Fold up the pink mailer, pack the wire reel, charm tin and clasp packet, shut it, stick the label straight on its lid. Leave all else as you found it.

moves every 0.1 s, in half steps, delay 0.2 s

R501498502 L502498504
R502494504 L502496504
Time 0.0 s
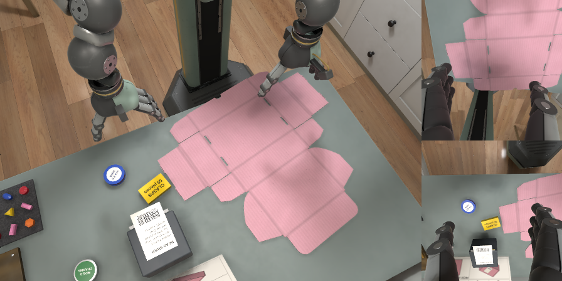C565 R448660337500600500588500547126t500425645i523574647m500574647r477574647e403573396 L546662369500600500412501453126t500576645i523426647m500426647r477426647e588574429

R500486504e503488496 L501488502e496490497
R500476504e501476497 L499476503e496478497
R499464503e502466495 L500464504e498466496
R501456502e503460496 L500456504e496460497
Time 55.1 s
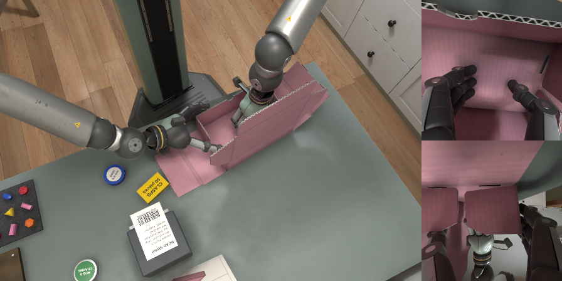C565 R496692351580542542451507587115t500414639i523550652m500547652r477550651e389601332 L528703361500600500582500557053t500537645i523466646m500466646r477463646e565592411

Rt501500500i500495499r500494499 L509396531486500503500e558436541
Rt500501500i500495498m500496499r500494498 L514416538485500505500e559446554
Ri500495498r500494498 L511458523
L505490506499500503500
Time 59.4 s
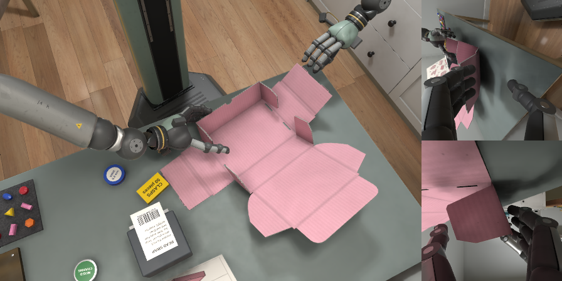C565 R496692351580543542451506587111t500416640i523538647m500545651r477537647e388601332 L574692405437558449549581532054t500537645i523465646m500465647r477464646e598594496

Ri500518498m500519496r500518498
Rt500502501i500518496m500519494r500518496
Rt500502501i500518495m500518493r500518495
Rt500502501i500518494m500518492r500517495
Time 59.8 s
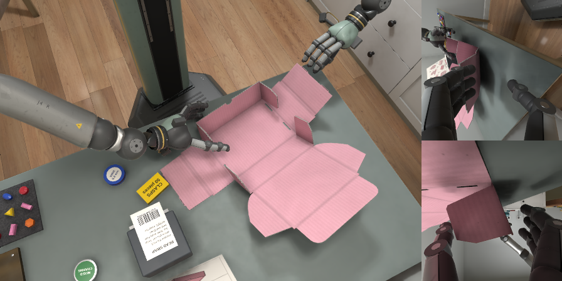C565 R496692351580543542451506587126t500422644i523559646m500566647r477558646e388601332 L575692405437558449549581532054t500537645i523465646m500465647r477464646e598594496

Ri500513496m500517491r500513496
Ri500510497m500513493r500509497
Ri500507498m500510495r500507498
Ri500507498m500507496r500506498
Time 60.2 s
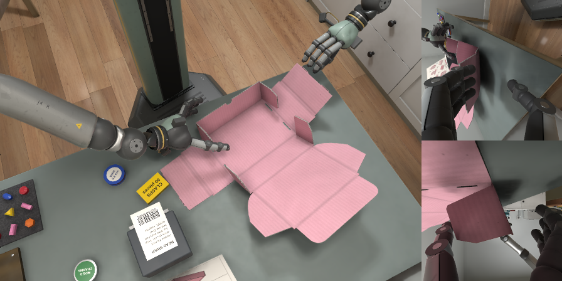C565 R496692351580543542451506587126t500424645i523579640m500590637r477578640e388601332 L575692405437558449549581532054t500537645i523465646m500465647r477464646e598594496

Ri500506498m500506496r500506499
Ri500506498m500507495r500505498
Ri500506497r500505498
R496498502i500506497m500505496r500506497
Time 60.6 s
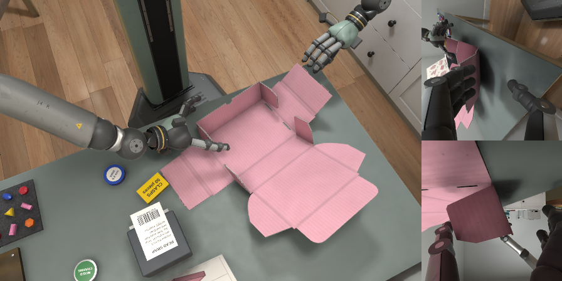C565 R496692351580543542451506587126t500424645i523587638m500599632r477586638e388601332 L574692405437558449549581532054t500537645i523465646m500465647r477464646e598594496

Ri500506497r500505498
Rm500501499r500505498
Ri500504498r500504498
Ri500504497r500504498
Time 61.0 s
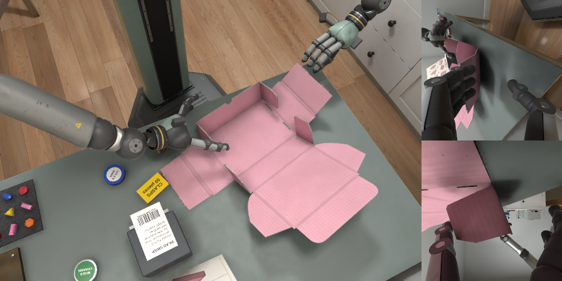C565 R496692351580543542451506587126t500424645i523595634m500603628r477593635e388601332 L574692405437558449549581532054t500537645i523465646m500465647r477464646e598594496

Ri500505497r500505497
R493492495497498504500i500504497 L498474496499498498500
R481484483496494511500i500504498r500504497 L496432487501494497500t500495499i500502500m500502500r500502500
R474478475494492514500i500503498r500504497 L482408473506494490500t500498500i500501500m500501500r500501500
R472478474493492517500i500502498r500504497e488472499 L463416460515496480500t500497499i500501500m500501500r500501500
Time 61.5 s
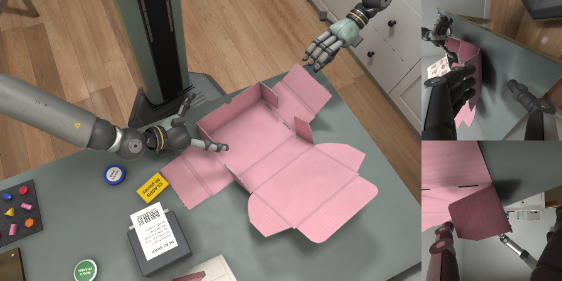C565 R495691350579545543450506586126t500424645i523601630m500603628r477598632e388600332 L575688404438559448549581533054t500537645i523465646m500465647r477465646e598593497

R473478471493490517500r500503498e490472498 L445428447524496471500t500501500i500501500m500502500r500502500
R474480470494490516500 L432440437527498465500t500501500e518462422
R478482468494490516500 L427456431528498462500t500501500m500501500r500501500e515460384
R483482468493492517500 L423474428529498464500i500501500e507462345
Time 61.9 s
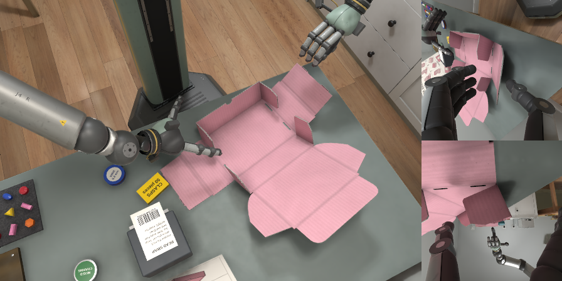C565 R488686343568557545443504582126t500424645i523603628m500603628r477603628e385591331 L564670392454578457563562546050t500534645i523466646m500467647r477466646e600583493

R489488468494492519500 L420498427528500466500e487470317
R500494462494490519500 L422516427527500469500e463474305
R514502460494492516500 L422530427526498472500
R524510462495494513500 L426536429524498473500
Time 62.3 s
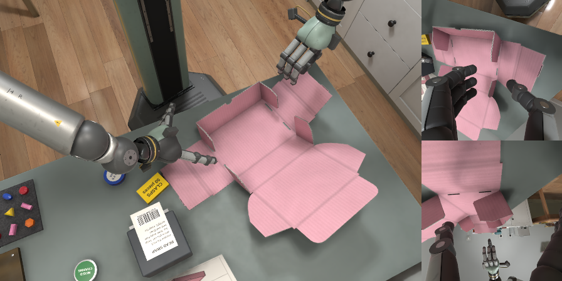C565 R485684336559567546438500579126t500424645i523603628m500603628r477603628e387586330 L550668378475593473575537556050t500535645i523467646m500467647r477467646e600577467

R529514464497496512500 L430546434524500475500
R534516464496496511500 L440564445522500481500
R535518467494496512500 L457582461517500485500
R536516469494496512500 L478594477513500489500e427552436
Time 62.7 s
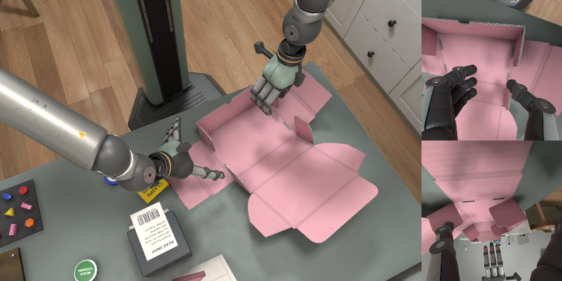C565 R491687327549573547435495576126t500424645i523603628m500603628r477603628e399585326 L536678363494599491579510561050t500535645i523467646m500467647r477467646e584576427

R535506485497498508500 L490592489e447550459
R536492514498498505500 L496582497502502499500e466550481
R534482537 L499560503
R531482545 L498542505
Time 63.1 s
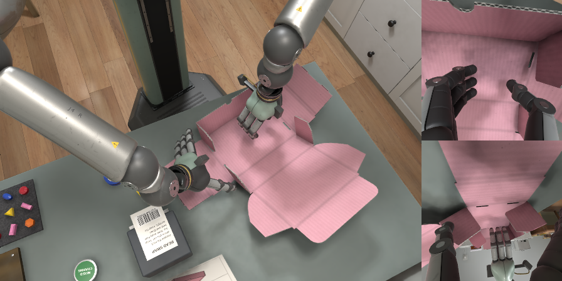C565 R499689322543578546433493574126t500424645i523603628m500603628r477603628e414585324 L531700357500600500579500561050t500535645i523467646m500467647r477467646e566589411

R531476514505498496500 L502520504
R530472461514494493500t500497498 L502522504
R530478439522494490500t500501500 Lt500499501
R532488460520494486500t500501500 Li500499501m500499501r500499501
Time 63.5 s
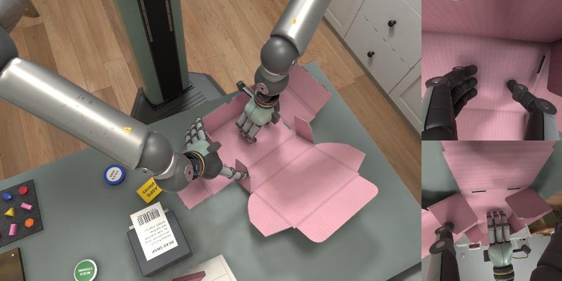C565 R506684324544575551431491572126t500424645i523603628m500603628r477603628e420585324 L531703358500600500579500561051t500536644i523468646m500468646r477468646e564592410

R526494485514494489500t500501501 Lt500498501
Lm500498501
Lt500497501i500498501r500498501
R500500500
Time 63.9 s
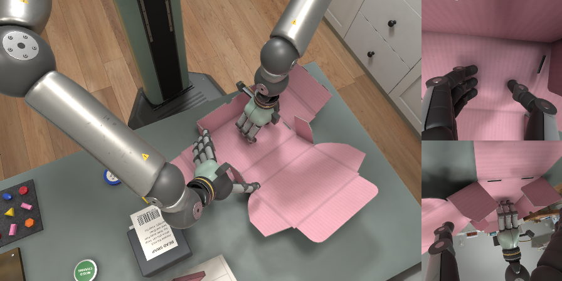C565 R511682318546565560428488568126t500424645i523603628m500603628r477603628e428590324 L531703358500600500579500561050t500536645i523468646m500468646r477468646e564592410

Lr500498501
Lt500497501i500497501m500497501
Li500497502
Lr500497502
R504500500 Lt500497501m500497502
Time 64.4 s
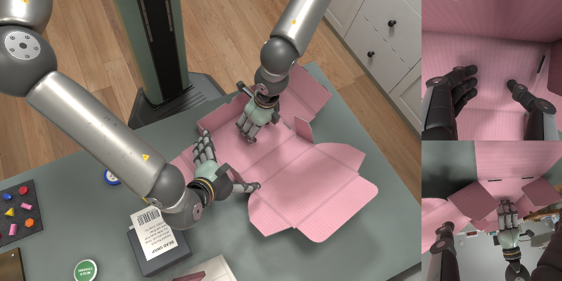C565 R511682318547565560428488568126t500424645i523603628m500603628r477603628e428590324 L531703358500600500579500561050t500535645i523468646m500468646r477468646e564592410

R504500500 Lr500497501
hold
Li500497501m500497501
hold
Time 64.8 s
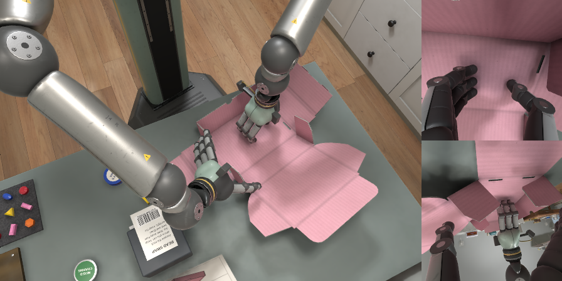C565 R511682318547565560428488568126t500424645i523603628m500603628r477603628e428590324 L531703358500600500579500561050t500535645i523467647m500467647r477467647e565592410

R499502503501500497500 Lt500497500
R491518513506502490500
R482532522512504483500 Li500497501
R478526524512504483500 Lt500497500r500497500
R478514528510502484500 Lm500498500
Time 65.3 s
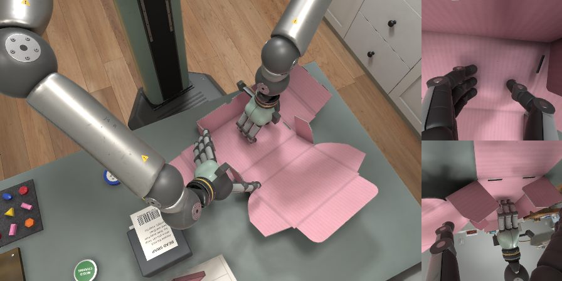C565 R510685320550561562428490569126t500424645i523603628m500603628r477603628e424595325 L531703358500600500579500561050t500535645i523467647m500467647r477467647e565592410

R477502540511504481500
R474498552512506479500
R472500556511508481500t500501500
R473502553509508487500
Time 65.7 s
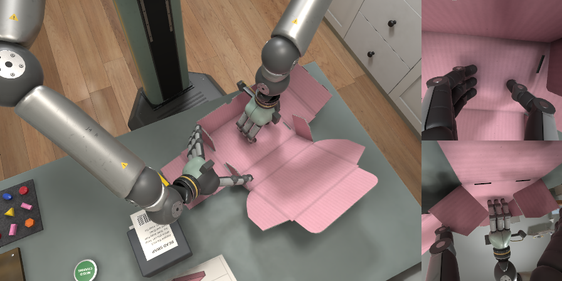C565 R505687328560548564429495570126t500423644i523603628m500603628r477603628e412601326 L531703358500600500579500561050t500535645i523467647m500467647r477466647e565592410

R476508552505510491500
R481512547500512496500 Lr500498500
R484520545498514496500
R491524540496516495500 Li500497501r500499501
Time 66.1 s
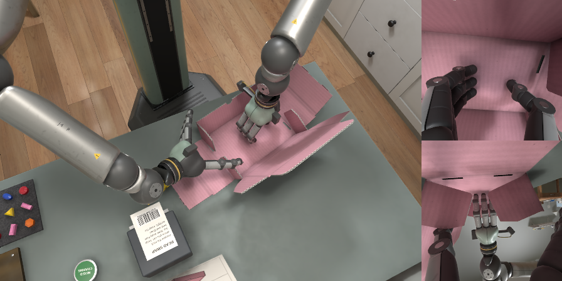C565 R500687337568540562433499574126t500423644i523603628m500603628r477603628e401604329 L531703358500600500579500561050t500535645i523467647m500467647r477466646e565592410

R501526529494520496500t500501500
R513516514494522496500
R509508505496514497500
hold
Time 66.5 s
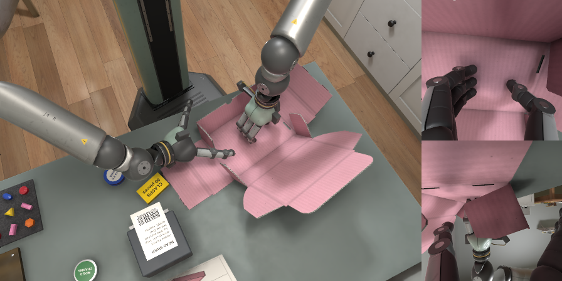C565 R498692346577539550444505583126t500424644i523603628m500603628r477603628e390608334 L531703358500600500579500561051t500535645i523467647m500467646r477466647e565592410

hold
R503500501 Lr500500501
R502494499499498503500 Lm500498501
R497462486494494514500
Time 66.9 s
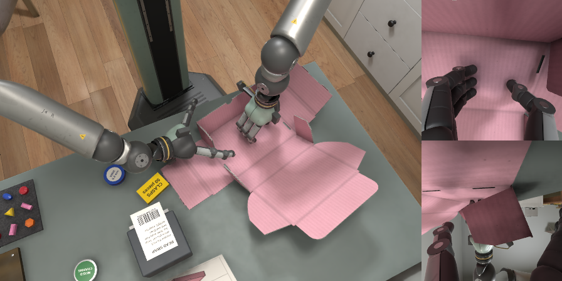C565 R499693346580539546448506585126t500424644i523603628m500603628r477603628e389609334 L531703358500600500579500561051t500535645i523467647m500467646r477466647e565592410

R497432466489490523500 Li500496501r500501500
R509432445488488526500e524428471
R523450429489488528500
R536472418491488527500 Lt500496500
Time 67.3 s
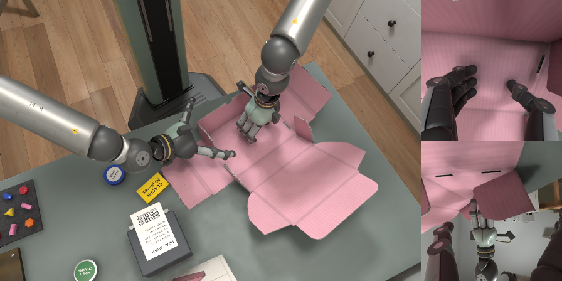C565 R499682339571552548442504581126t500424644i523603628m500603628r477603628e390597330 L531703358500600500579500561051t500535645i523467646m500467647r477466647e565592410

R539490416493488523500
R534522437497490517500
R523546460497494512500
R509538482 Lr500502501
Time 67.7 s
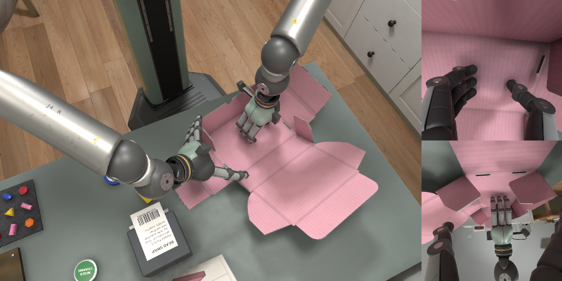C565 R506680322557565550435498576126t500424644i523603628m500603628r477603628e409592325 L531703358500600500579500561051t500535645i523467647m500467647r477466647e565592410

hold
hold
R503500501 Lr500502500
hold
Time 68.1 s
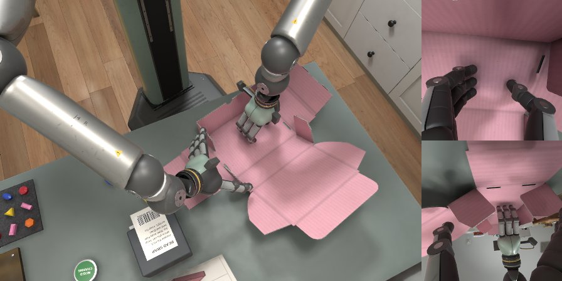C565 R507685320554567550435496576126t500424644i523603628m500603628r477603628e414593325 L531703358500600500579500561050t500535645i523467647m500467647r477466647e565592410

R501502502
R493506512503500496500
R485510523505500493500 Lr500503500
R479506535513500485500
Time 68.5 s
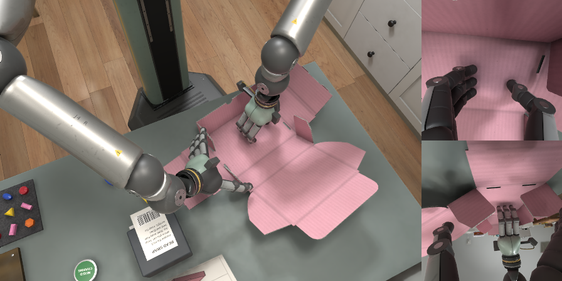C565 R507686321555566551435497576126t500424644i523603628m500603628r477603628e413594325 L531703358500600500579500561051t500535645i523467647m500467647r477466647e565592410

R477498544519500475500
R475498545521502470500
R477500544519502471500 Li500495501
R489500528514502482500
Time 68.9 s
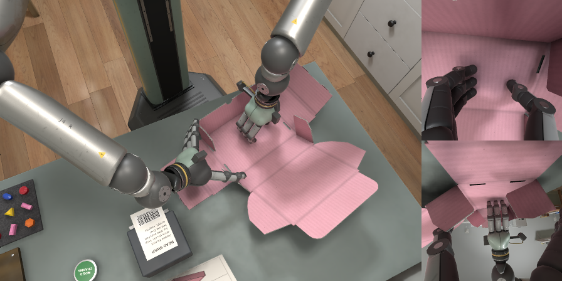C565 R502686330565550557434498576126t500424644i523603628m500603628r477603628e403601328 L531703358500600500579500561051t500535645i523467647m500467647r477466647e565592410

R498500510
Lr500504500
hold
hold
